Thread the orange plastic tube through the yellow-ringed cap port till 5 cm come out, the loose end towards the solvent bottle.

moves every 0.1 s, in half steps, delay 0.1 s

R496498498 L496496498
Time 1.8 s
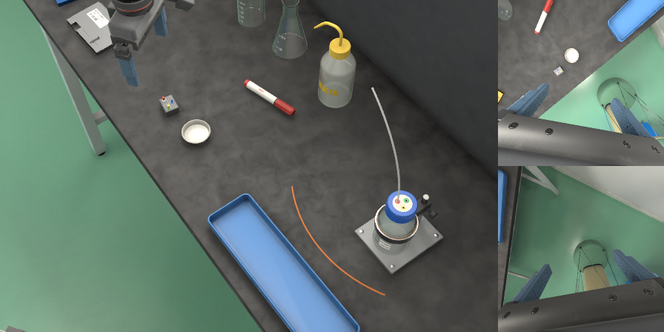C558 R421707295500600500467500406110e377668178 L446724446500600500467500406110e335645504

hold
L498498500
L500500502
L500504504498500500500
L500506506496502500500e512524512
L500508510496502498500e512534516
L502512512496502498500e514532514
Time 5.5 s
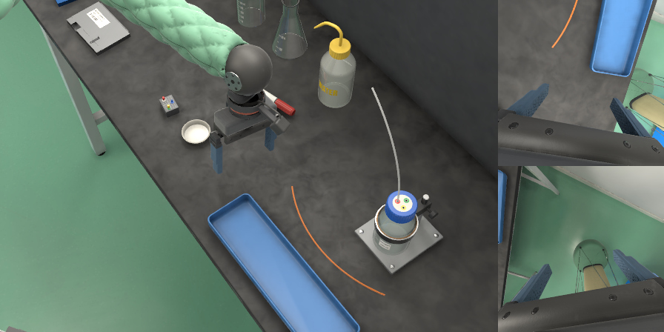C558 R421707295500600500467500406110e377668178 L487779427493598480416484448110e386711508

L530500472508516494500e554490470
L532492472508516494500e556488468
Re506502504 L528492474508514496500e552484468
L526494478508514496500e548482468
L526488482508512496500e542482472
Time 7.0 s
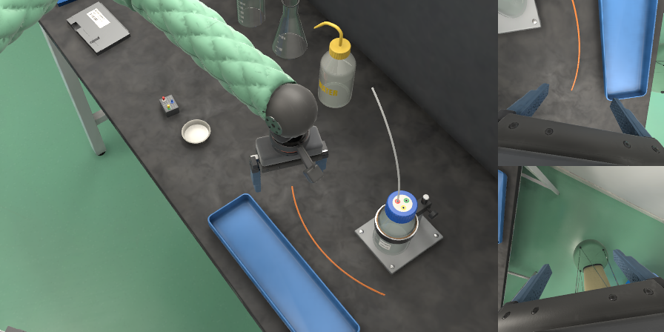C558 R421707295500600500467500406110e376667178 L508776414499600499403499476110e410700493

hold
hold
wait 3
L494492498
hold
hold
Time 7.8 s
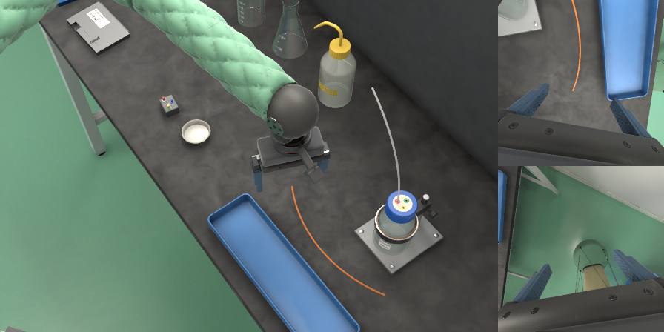C558 R421707295500600500467500406110e376668178 L508776413500600500403500477110e410700492

hold
L500502498502500500460
L502512496502500500460
L508528492500500500460
L512542490500500500460
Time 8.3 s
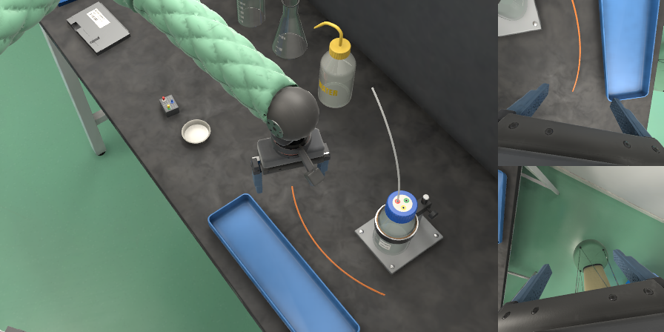C558 R421707295500600500467500406110e376668178 L508777413500600500403500477104e411700492

L510548490500500500460e534502472
L506550492500500498460
L502538496
L498532498
R496496500 L498518498
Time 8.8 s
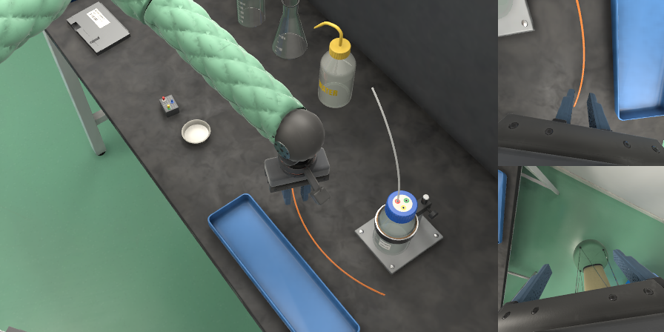C558 R421707295500600500467500406110e376667178 L511790411500600500403500477024e415702489

L498510500
hold
L498498498
hold
hold
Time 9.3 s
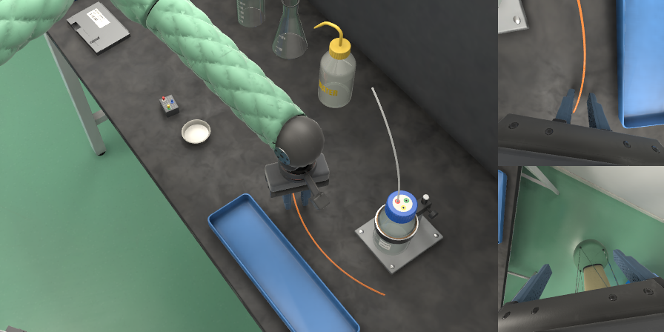C558 R421707295500600500467500406110e376667178 L511794411500600500403500477024e416703488

hold
L498500500
L498506500
L498508500
L498506500
L496506500
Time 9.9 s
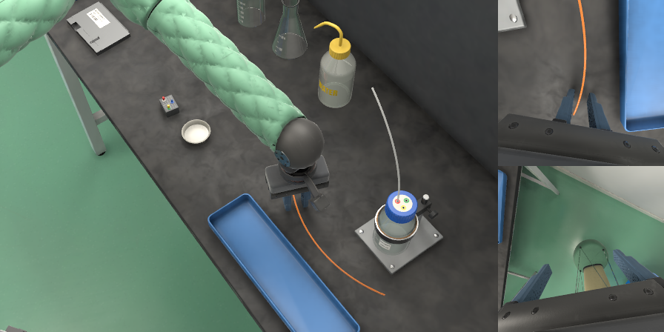C558 R421707295500600500467500406110e377667178 L511796411500600500403500477024e416704488

L496508498
L498508498
L498496498
hold
L498496500
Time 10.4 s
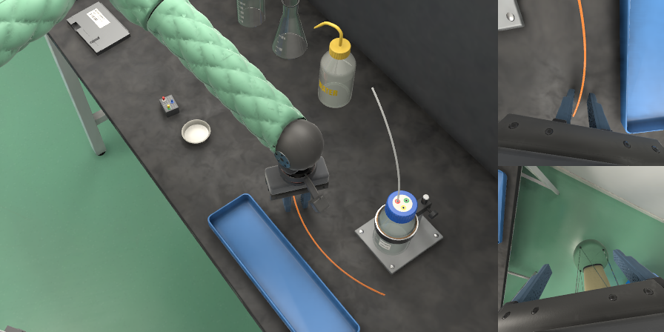C558 R421707295500600500467500406110e377667178 L511796411500600500403500477024e417704487

hold
hold
hold
L496496498500502500476
hold
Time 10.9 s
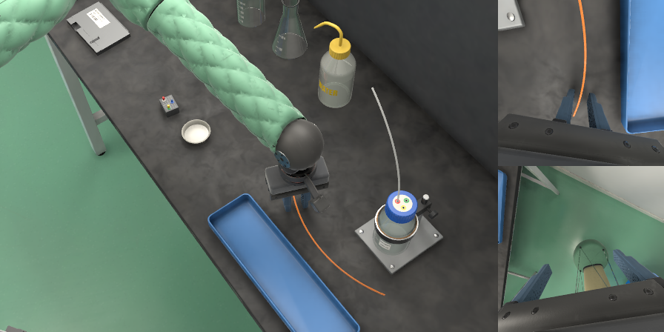C558 R421707295500600500466500406110e376667178 L511796411500600500403500477024e416704488

hold
L498496500
hold
hold
L496480496498498500500
L496460494494494498504
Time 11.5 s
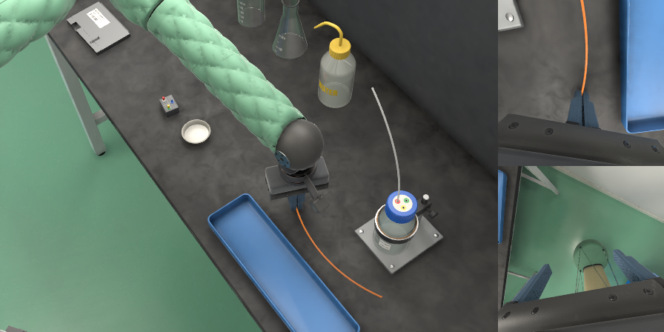C558 R421707295500600500467500406110e377667178 L511796411500600500402500478001e416704488

L496430490484488494500
L496408484476482492500
L500408482472478492500e474492520
L504422482472478490500e478494516
L512428480472476488500e484498512
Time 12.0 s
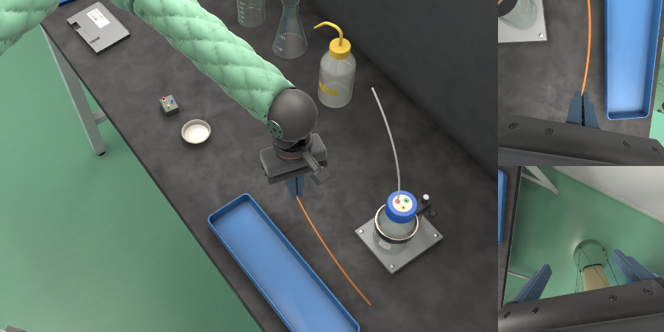C558 R421707295500600500466500406110e376667178 L511779408506599485406500465002e409703494

L514434478474474488500
L514442476476472488500
L516446478478472486500
L520448476480470484500
L520452476480470484500
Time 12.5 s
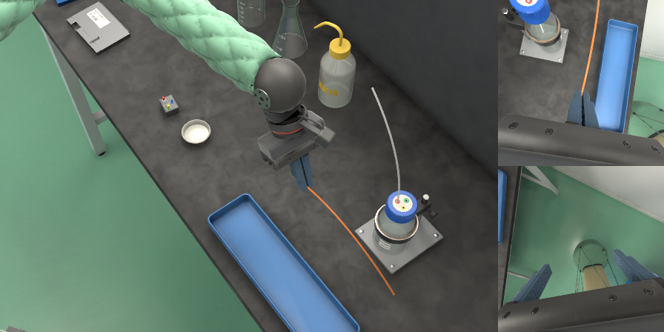C558 R421707295500600500467500406110e377667178 L516763403524591466418500443002e402703499

L522456478482468484500
L524458478484468484500
L524464478486468484500
L524468478488468484500
L524470478490468484500
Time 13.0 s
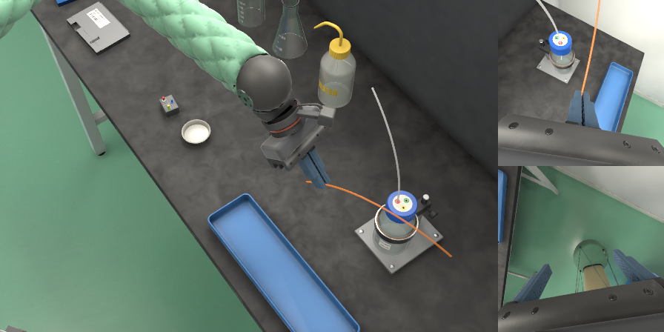C558 R421707295500600500467500406110e377667178 L522752397547580463439500421002e400703500

L524470480490466484500
L524474482492466482500e528490480
L526476482494466482500e534488476
L526476482494464484500e540486470
L526480484496464486500
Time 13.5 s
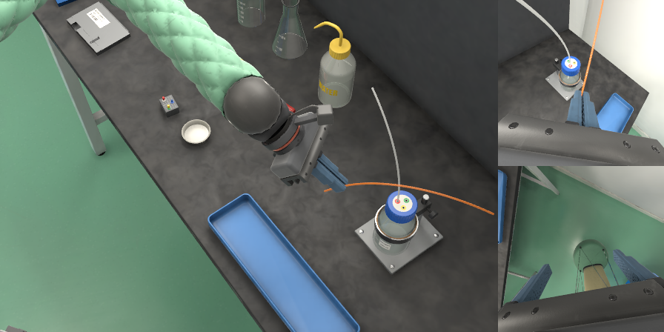C558 R421707295500600500467500406110e377667178 L530745392569568475466500406002e404701497

L524482486498464486500
L524484488498464484500
L524486490500464484500
L524486490500464486500
L522486490502462488500
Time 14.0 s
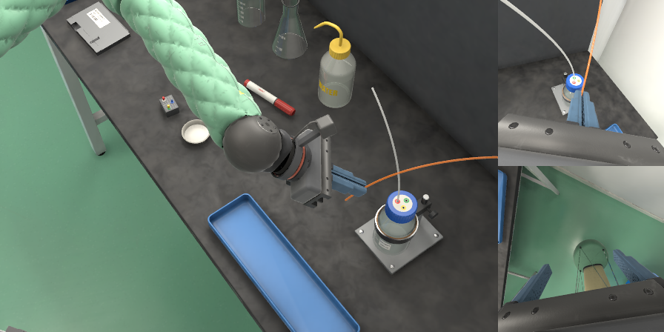C558 R421707295500600500467500406110e377667178 L538742389582558499499500400002e415699489

L520490492502462488500
L520492492504462488500e558490440
L520492496504464488500e560488432
L520492496504464490500
L520494498504462490500
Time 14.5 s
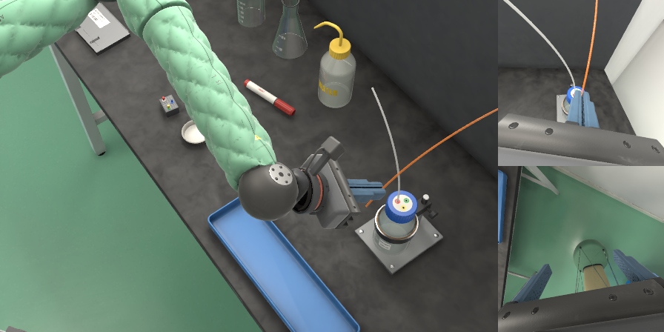C558 R421707295500600500467500406110e377667178 L545740387583548529534500406001e428697475

L518496498506462492500
L516496500506462492500
L516496500506464492500e550500424
L514498502506464494500e548500422
L514496504508462494500e546508422
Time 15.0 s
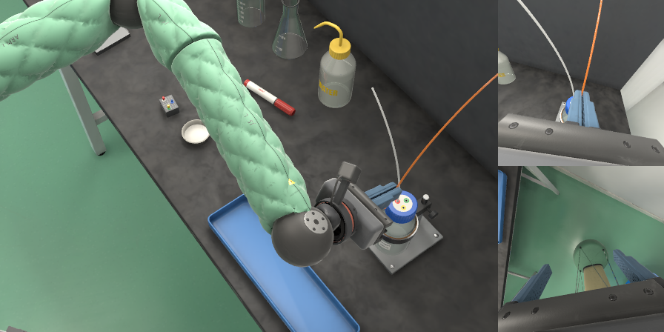C558 R421707295500600500467500406110e377667179 L551740387571540559564500423001e441696458

L514498506508462494500e546512418
L512500506508462494500e542516420
L510500508506462496500e538516422
L510500508506466496500
L508498506506472498500
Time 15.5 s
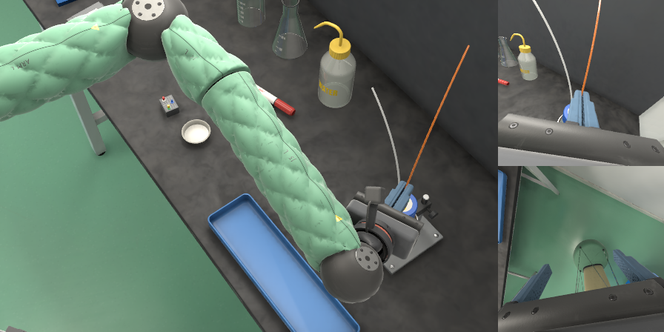C558 R421707295500600500467500406110e377667179 L555741389546532583587500451002e451697441

L504500504504478498500e522504442
L502498504502484498500e518490448
L500494504502488498500e514484454
hold
L498496500500496500500
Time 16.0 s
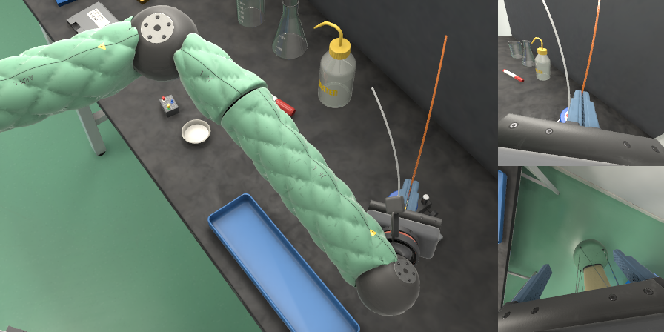C558 R421707295500600500467500406110e377667179 L557741391530528591595500469001e455695430

L498496500500498500500
hold
hold
hold
hold
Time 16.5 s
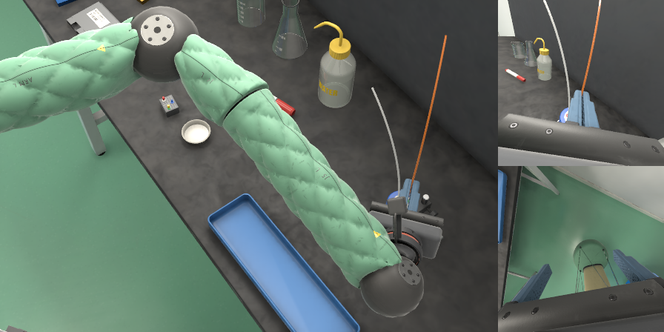C558 R421707295500600500467500406110e377667179 L557741391529528592595500470001e455695430

hold
hold
hold
hold
L496502500502500498500
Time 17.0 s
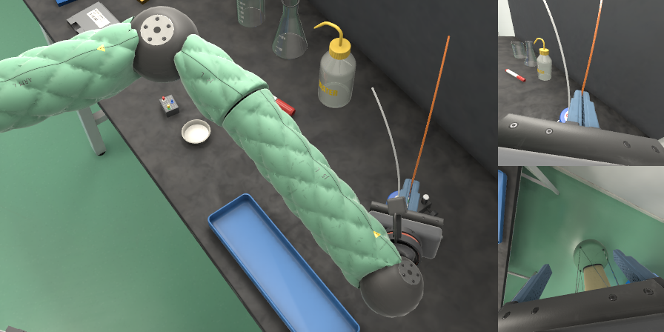C558 R421707295500600500467500406110e377667179 L557741391529528592595500470001e455695430

L496508500504500498500e510508474
L498514500508500498500e512504466
L498516498510500498500e510510468
L496512498508500498500e508514474
L496506500504500498500e508510476
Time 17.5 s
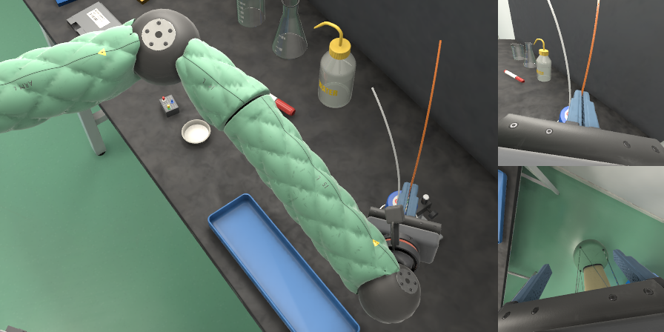C558 R421707295500600500467500406110e377667179 L557745391529523593595500470001e456694427

L496500500e508510478
hold
hold
hold
hold
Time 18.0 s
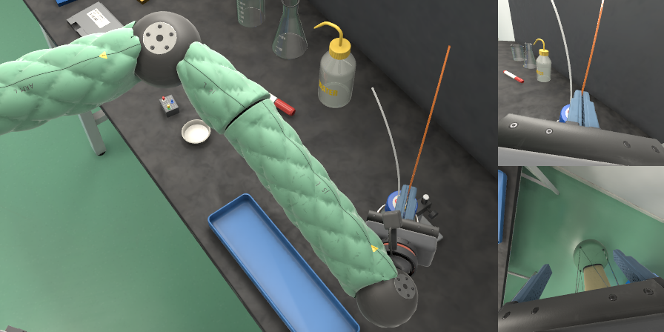C558 R421707295500600500467500406110e377667179 L557746391529521593595500470001e456694427

hold
hold
L496498498
L496500498
L498500500
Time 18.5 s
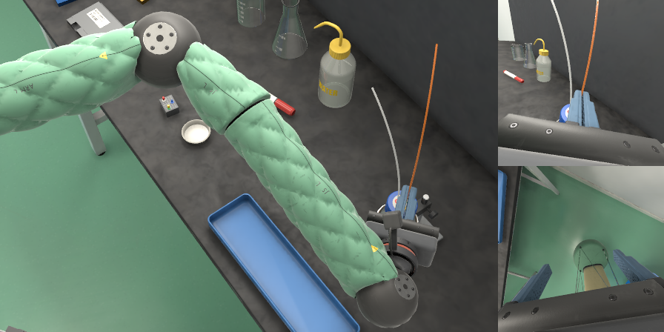C558 R421707295500600500467500406110e377667179 L557747391529521593595500470001e456695427

L498502500
L496504498
L496504496504500498500
L496504496508500498500e510504466
L496502496510500498500e512496458
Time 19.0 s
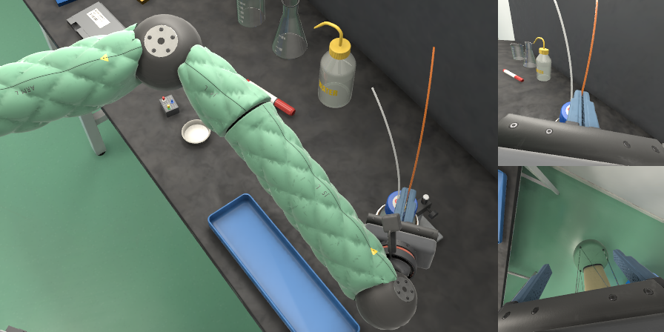C558 R421707295500600500467500406110e377667179 L557748391529520594595499470001e456696426

L496502494508500496500
L496504496504500498500
L496508500504500500500e508512474
L496506500
L496506498502500498500
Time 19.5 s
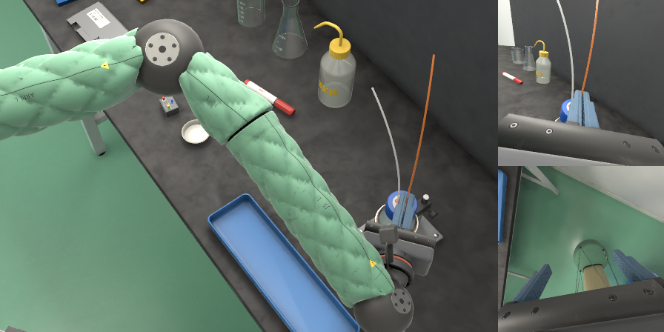C558 R421707295500600500467500406110e377667179 L557751390530513595595500470001e457694422

L498506498
L498506498502500498500
L496506498504500498500
L496506498e508512472
hold
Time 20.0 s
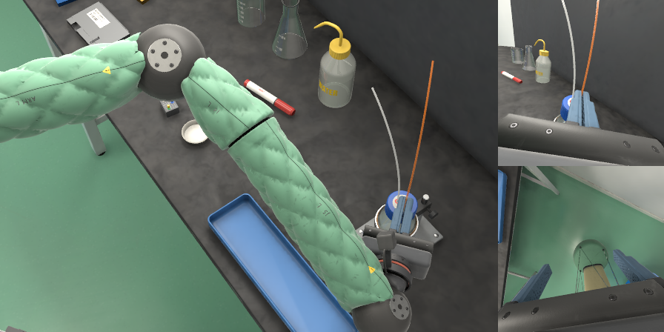C558 R421707295500600500467500406110e377667179 L557754390530511595595499470001e458696421

L498496498
hold
hold
hold
hold
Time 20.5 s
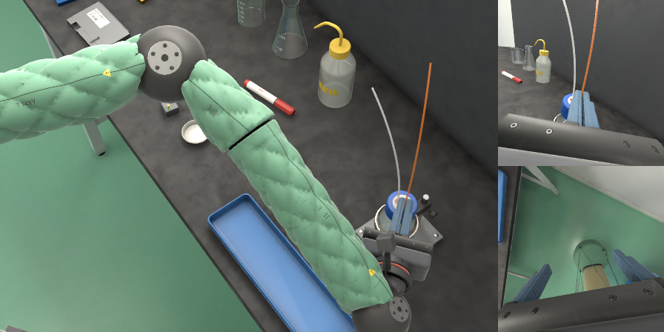C558 R421707295500600500467500406110e377667179 L557754390530510595595499470001e458695420

L498496500500500500510
hold
hold
L496494498
hold
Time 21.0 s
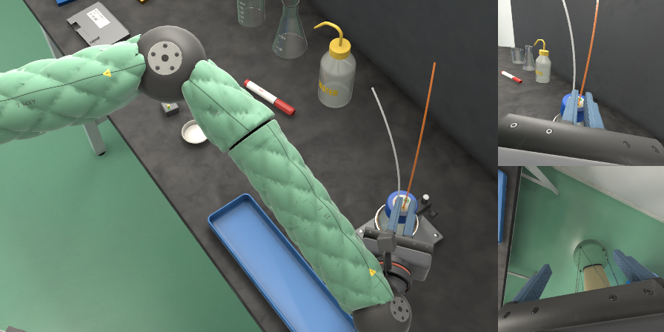C558 R421707295500600500467500406110e377667179 L557754390530511595595500470011e458695420

L498486500496500502500
L500476502492500504500
L502464506486500504500
L502456508482502506500
L500450512480500506500
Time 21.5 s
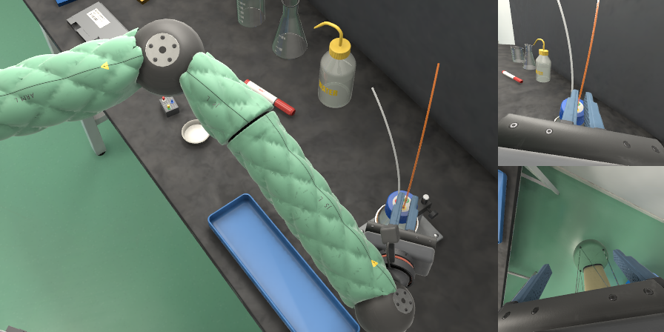C558 R421707295500600500467500406110e377667179 L557750390529517594595500470011e457693423

L498452514480500506500e496486510
L498464510484500506500
L498474506490500504500
L498486502
hold
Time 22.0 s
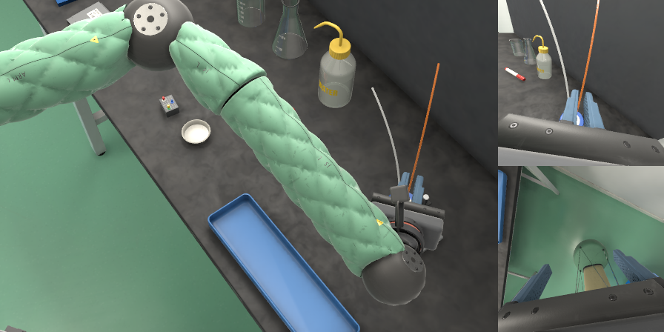C558 R421707295500600500467500406110e377667179 L558741393528533590595500470011e454688430

hold
hold
L496494500500500498496
hold
L496496498500500500496
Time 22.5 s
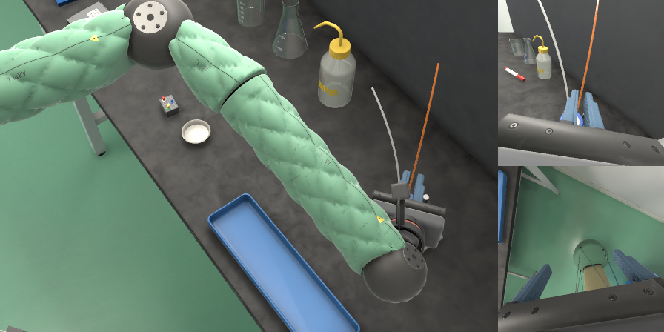C558 R421707295500600500467500406110e377667179 L558740394528533590595500470011e454688430

L498496498500500500497
hold
hold
hold
hold
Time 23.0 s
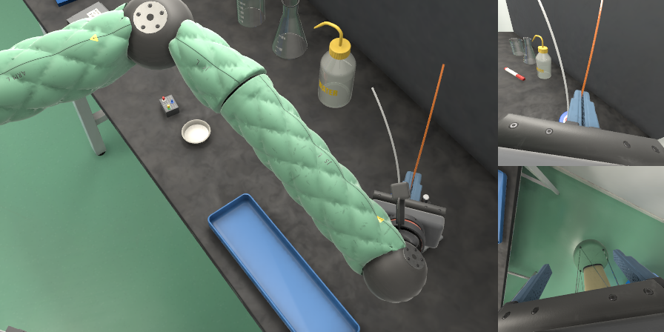C558 R421707295500600500467500406110e377667179 L558740394529533590595500470002e454688430

hold
L496498498502500500497
L496502498
L496508496506500498500
L494514492508500496504
L494516490510500496500
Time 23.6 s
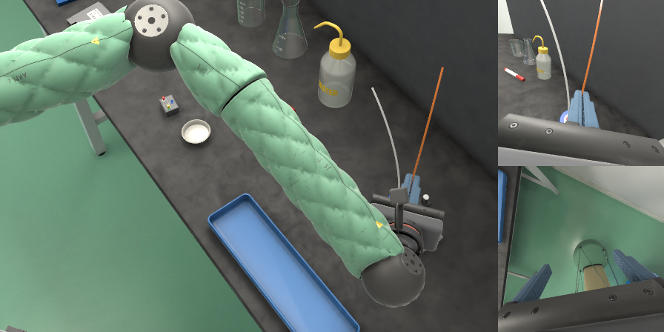C558 R421707295500600500467500406110e377667179 L558742393529530591595500470001e454688429

L496516492510500496500
L496518494510500496500
L494518496510500496500e514518464
L494516496510500496500
L496514494510500496500
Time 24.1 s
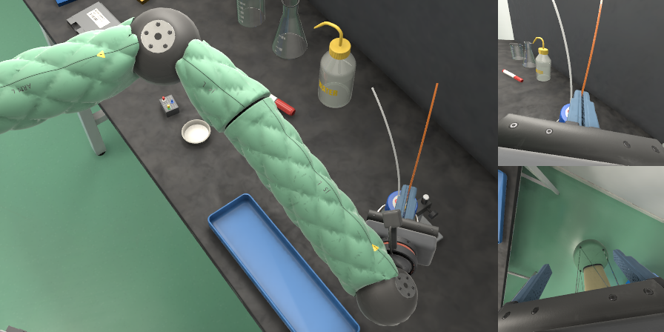C558 R421707295500600500467500406110e377667179 L557748392530521593595500470002e456691425

L496518494510500498500
L496518494508500498500
L496512496506500498500
L496506498504500498500
L496498498502500498500
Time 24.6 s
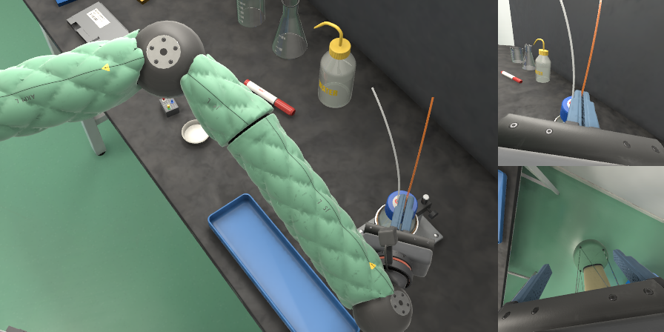C558 R421707295500600500467500406110e377667179 L557753391530513595595500470002e457695422

L496496498
hold
hold
L498496498500500500510
hold
hold
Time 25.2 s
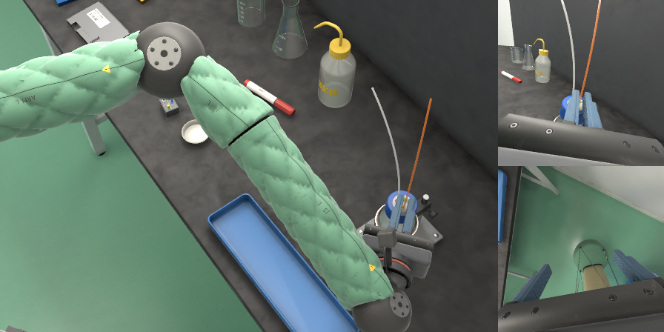C558 R421707295500600500467500406110e377667179 L557753390530512595595500470012e457695421

hold
L496494498
L494492490
L490488480498502500500
L482478464494506502500e504494480
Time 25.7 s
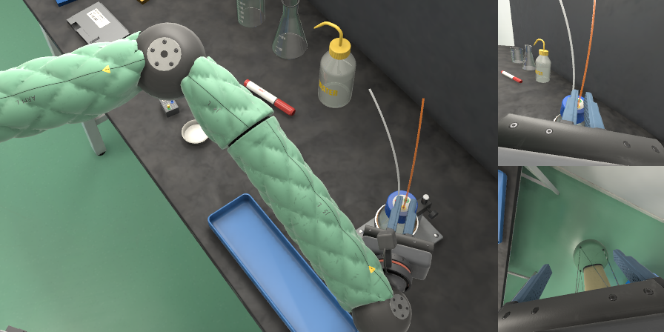C558 R421707295500600500467500406110e377667179 L556753389530513594595500470012e458695421

L476468452490510504540e502484484
L472454442484518508540e498478498
L472452446478520510540e494478510
L478462462482516508531
L488478480490510504500
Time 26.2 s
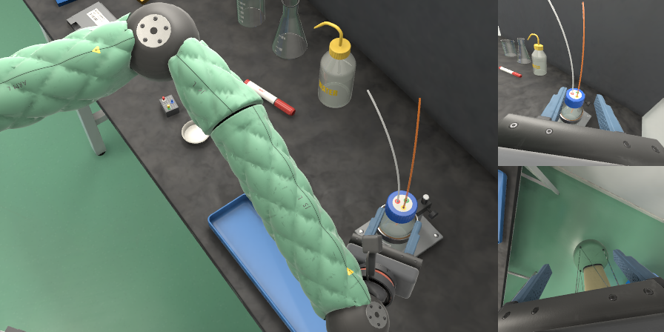C558 R421707295500600500467500406110e377667179 L551744376541527587590500457059e455687424

L496490490
hold
L496496498500500500500
hold
hold
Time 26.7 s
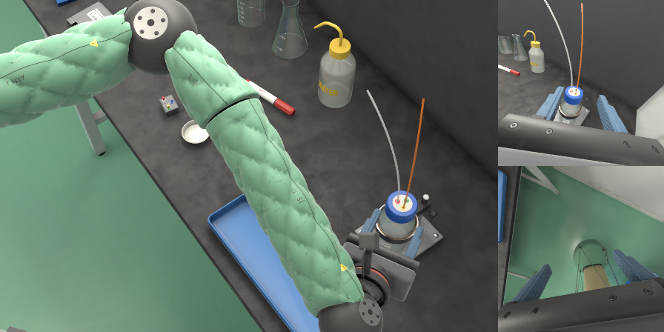C558 R421707295500600500467500406110e377667179 L550742374544531585589500454060e455686426

hold
hold
hold
hold
hold
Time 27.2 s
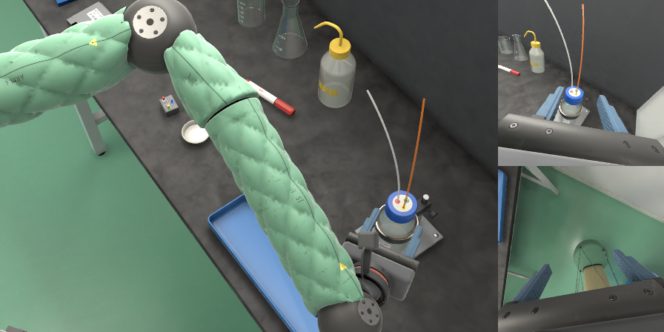C558 R421707295500600500467500406110e377667179 L550742374544531585589500454060e455686426

hold
hold
hold
